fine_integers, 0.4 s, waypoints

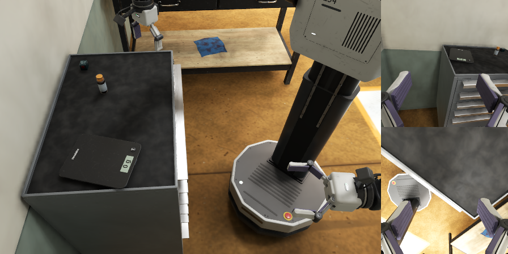R 431 -508 209, 3 2 -100, -4 -100 -2, 96. L 592 124 204, 58 -81 -6, -81 -58 7, 96. Camera 957 151 780, -47 -42 -78, -66 75 0
43104,-50759,20938,-31217,646,-493,9600,59216,12422,20386,17165,-8102,15575,9599

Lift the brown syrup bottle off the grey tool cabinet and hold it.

49292,-56506,16576,-30941,2593,-2980,5599,63957,-667,13588,15566,-9892,14507,5598
